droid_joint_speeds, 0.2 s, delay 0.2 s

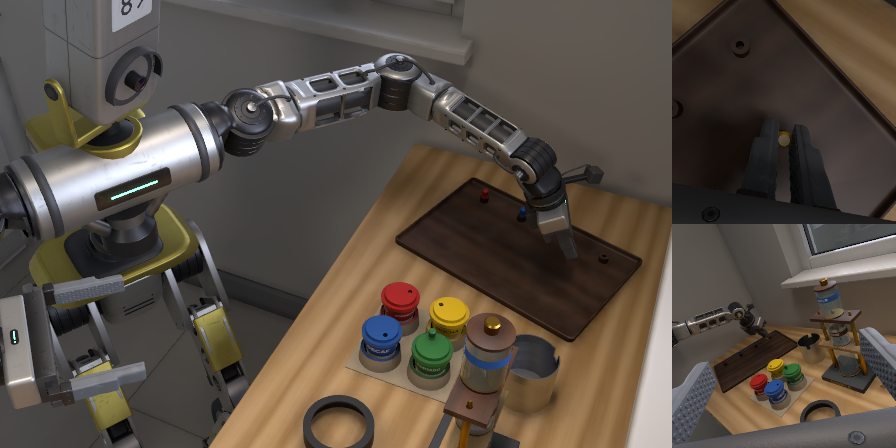R joints 47 30 2 110 -74 80 -13, 434 -141 389, 23 97 -7, 96 -24 -14, 110. L joints 55 88 -64 77 -107 61 42, 420 662 74, 31 33 -89, 73 -68 0, 10. Torso joints 317. Base. Camera 1036 -279 1025, -62 43 -65, 57 82 0

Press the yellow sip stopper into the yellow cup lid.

[0.00, 0.00, 0.00, 0.00, 0.00, 0.00, 0.00, 0.00, -0.04, 0.24, 0.06, 0.93, -0.12, 0.12, 0.42, 1.00, 0.000, 0.000, 0.000, 0.00]
